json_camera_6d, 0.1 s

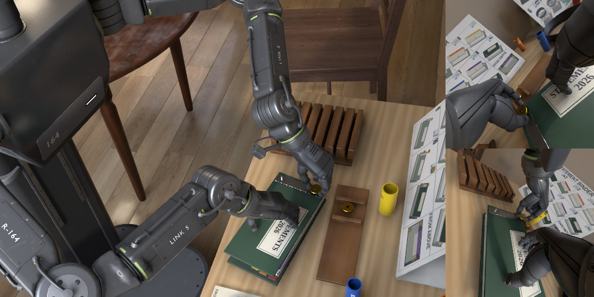R 97 150 1037, 12 68 72, 95 -30 12, 60, tips 14 7 104, 17 78 105, 2 81 105, -11 78 102, -23 79 90. L 194 85 1074, 12 68 72, -82 -35 46, 8, tips 10 -25 104, 15 -55 105, 6 -37 58, -8 -34 52, -18 -33 47. Base. Camera 915, -12 -68 -72
{"right": {"position": [0.097, 0.150, 1.037], "rotation": [-0.299, -0.671, 0.679, 0.947, -0.299, 0.121], "gripper": 0.060, "thumb": [0.014, 0.007, 0.104], "index": [0.017, 0.078, 0.105], "middle": [0.002, 0.081, 0.105], "ring": [-0.011, 0.078, 0.102], "little": [-0.023, 0.079, 0.090]}, "left": {"position": [0.194, 0.085, 1.074], "rotation": [-0.562, 0.646, -0.517, -0.819, -0.345, 0.459], "gripper": 0.008, "thumb": [0.010, -0.025, 0.104], "index": [0.015, -0.055, 0.105], "middle": [0.006, -0.037, 0.058], "ring": [-0.008, -0.034, 0.052], "little": [-0.018, -0.033, 0.047]}, "base": [0.000, 0.000, 0.000]}

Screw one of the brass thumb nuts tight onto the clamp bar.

{"right": {"position": [0.096, 0.161, 1.047], "rotation": [-0.299, -0.671, 0.679, 0.947, -0.299, 0.121], "gripper": 0.064, "thumb": [0.013, 0.001, 0.104], "index": [0.017, 0.078, 0.105], "middle": [0.003, 0.077, 0.106], "ring": [-0.011, 0.078, 0.102], "little": [-0.023, 0.079, 0.090]}, "left": {"position": [0.197, 0.084, 1.076], "rotation": [-0.586, 0.636, -0.501, -0.801, -0.363, 0.476], "gripper": 0.000, "thumb": [0.018, -0.057, 0.089], "index": [0.018, -0.025, 0.089], "middle": [0.006, -0.037, 0.057], "ring": [-0.008, -0.034, 0.051], "little": [-0.017, -0.033, 0.045]}, "base": [0.000, 0.000, 0.000]}
